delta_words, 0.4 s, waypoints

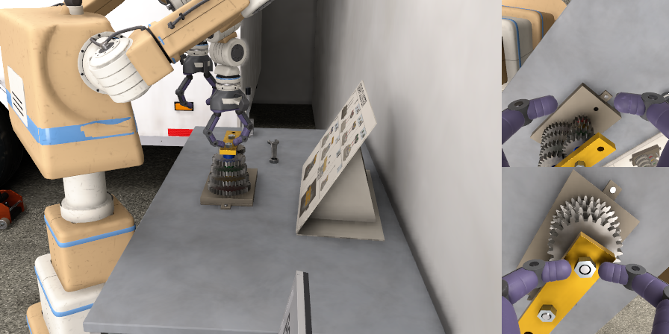R -52 429 1248, 0 100 0, -88 0 -48, 23, tips 0 -20 130, 0 19 130. L -143 383 1454, 0 100 -1, 75 1 66, 48, tips 0 33 130, 0 -32 131. Base. Camera 562, 0 36 93, 100 -1 0

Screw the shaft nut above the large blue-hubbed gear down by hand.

R right 0 ccw 56t500500500i500500500 L right 0 close 1t500500500i500500500 B500500500
